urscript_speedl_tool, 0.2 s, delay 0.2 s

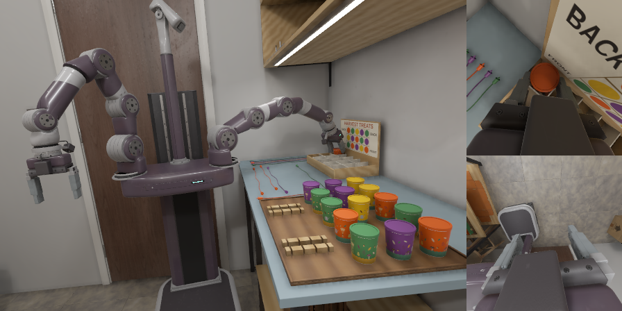R -541 217 677, 0 100 0, -99 0 -17, 94. L 551 274 1296, 43 84 32, 59 0 -81, 54. Base. Camera 347, -2 20 98, 100 8 0

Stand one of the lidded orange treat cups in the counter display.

speedl(in_tool([0.000, 0.000, 0.000, 0.00, 0.00, 0.00]), a=5) # right
rq_move(0) # right
speedl(in_tool([0.010, 0.001, -0.003, 0.00, 0.00, 0.00]), a=5) # left
rq_move(115) # left
set_base([0.000, 0.000, 0.00])
